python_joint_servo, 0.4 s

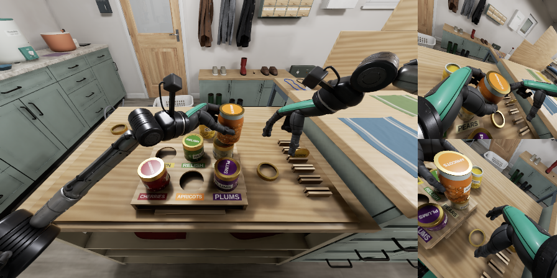R joints 128 72 -108 117 98 -64 35, 479 -202 161, -24 17 -95, 94 28 -19, 88, tips 15 -5 125, 24 98 125, 7 98 125, -10 40 66, -21 39 59. L joints 50 34 -40 123 46 -50 86, 509 -57 202, 0 -91 -41, -100 1 -2, 65, tips 15 -9 124, 20 -89 125, 4 -90 125, -13 -88 121, -28 -103 103. Torso joints 184. Base. Head 0 30. Camera 179 0 435, 75 0 -66, 0 -100 0
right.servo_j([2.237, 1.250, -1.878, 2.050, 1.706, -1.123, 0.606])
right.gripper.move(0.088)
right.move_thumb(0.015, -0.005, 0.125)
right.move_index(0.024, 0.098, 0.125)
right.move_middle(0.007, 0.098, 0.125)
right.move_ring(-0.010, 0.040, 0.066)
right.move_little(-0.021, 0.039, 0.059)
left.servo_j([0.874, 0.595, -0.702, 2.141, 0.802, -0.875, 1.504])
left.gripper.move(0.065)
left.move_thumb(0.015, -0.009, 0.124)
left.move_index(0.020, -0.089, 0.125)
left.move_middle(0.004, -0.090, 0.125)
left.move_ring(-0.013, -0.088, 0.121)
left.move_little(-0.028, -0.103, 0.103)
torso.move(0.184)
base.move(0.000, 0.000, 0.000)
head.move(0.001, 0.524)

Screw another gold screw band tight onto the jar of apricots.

right.servo_j([2.114, 1.345, -1.885, 2.129, 1.643, -0.922, 0.082])
right.gripper.move(0.087)
right.move_thumb(0.015, -0.004, 0.125)
right.move_middle(0.006, 0.098, 0.125)
left.servo_j([0.875, 0.596, -0.701, 2.143, 0.802, -0.876, 1.505])
left.gripper.move(0.051)
left.move_thumb(0.017, -0.041, 0.118)
left.move_index(0.020, -0.073, 0.125)
left.move_middle(0.004, -0.080, 0.124)
left.move_ring(-0.012, -0.083, 0.121)
